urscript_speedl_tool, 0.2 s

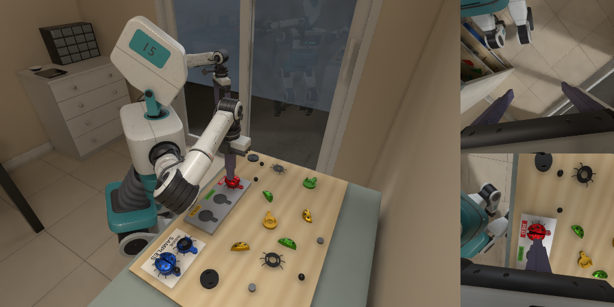R -3 586 686, 0 100 0, 87 0 -50, 0. L -48 583 1255, 0 100 0, -42 0 91, 128. Base. Camera 672, 0 58 81, 100 1 0

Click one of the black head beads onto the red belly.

speedl(in_tool([0.156, 0.096, -0.044, 0.00, 0.00, 0.00]), a=5) # right
rq_move(187) # right
speedl(in_tool([0.000, 0.000, 0.000, 0.00, 0.00, 0.00]), a=5) # left
rq_move(0) # left
set_base([0.000, 0.000, 0.00])
